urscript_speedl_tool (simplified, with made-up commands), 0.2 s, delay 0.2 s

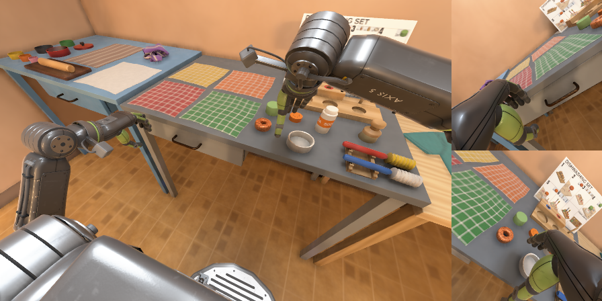R 151 267 366, 0 100 0, 37 0 93, 96, tips 15 -12 123, 21 106 124, 4 106 125, -13 107 122, -28 104 102. L -271 363 405, 17 90 39, -35 43 -83, 45, tips 16 -18 124, 21 -76 125, 4 -80 125, -12 -80 122, -27 -82 109. Base. Head 22 47. Camera 1226, 0 73 68, 100 0 0

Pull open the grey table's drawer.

right: speedl(in_tool([0.000, 0.000, 0.000, 0.00, 0.00, 0.00]), a=5)
right: rq_move(0)
right: set_thumb([0.000, 0.000, 0.000])
right: set_index([0.000, 0.000, 0.000])
right: set_middle([0.000, 0.000, 0.000])
right: set_ring([0.000, 0.000, 0.000])
right: set_little([0.000, 0.000, 0.000])
left: speedl(in_tool([0.067, -0.004, 0.092, 0.55, -0.01, 0.00]), a=5)
left: rq_move(123)
left: set_thumb([0.000, 0.000, 0.000])
left: set_index([0.000, 0.000, 0.000])
left: set_middle([0.000, 0.000, 0.000])
left: set_ring([0.000, 0.000, 0.000])
left: set_little([0.000, 0.000, 0.000])
set_base([0.000, 0.000, 0.00])
set_head([0.00, 0.00])
